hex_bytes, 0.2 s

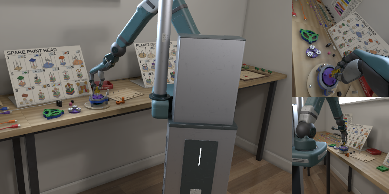R -233 455 1434, 0 100 0, -92 0 39, 7, tips 15 34 124, 24 58 125, 6 56 125. Base. Camera 558, 1 33 94, 100 -4 0

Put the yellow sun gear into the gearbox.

8008038C3800800800FFF800800800800800800800800800800800800
